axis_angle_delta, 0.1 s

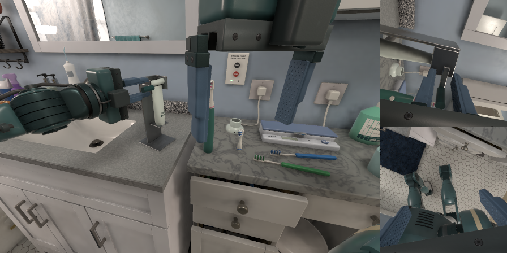R 245 -152 229, 0 0 -100, 0 -100 0, 110. L 541 -63 209, 59 -81 -1, 0 -1 100, 25. Camera 115 -32 306, 83 -31 -46, -35 -94 0

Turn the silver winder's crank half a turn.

right position: 0.0 0.0 0.0
left position: 0.4 -0.6 0.0
